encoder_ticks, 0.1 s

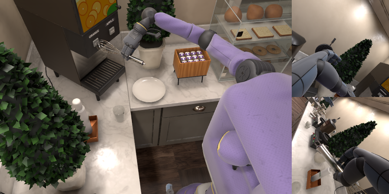R joints 19 74 5 77 113 -72 -69, 453 -558 1318, 39 8 -92, 59 74 32, 13, tips 17 25 105, 26 54 106, 7 54 106. L joints 31 28 -21 132 -140 53 -84, 452 82 1416, 19 -98 -11, -98 -18 -5, 83, tips 17 11 104, 26 -92 107, 7 -92 107. Torso joints 583. Camera 490 229 1996, -10 -62 -78, -99 15 1
2265,2892,2110,2919,3332,1226,1268,13,17,25,105,26,54,106,7,54,106,2400,2368,1809,3546,460,2655,1087,83,17,11,104,26,-92,107,7,-92,107,583

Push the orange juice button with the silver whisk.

2273,2891,2104,2915,3330,1226,1267,0,19,53,93,26,33,95,7,42,101,2401,2368,1809,3545,460,2655,1087,83,17,11,104,26,-92,107,7,-92,107,583
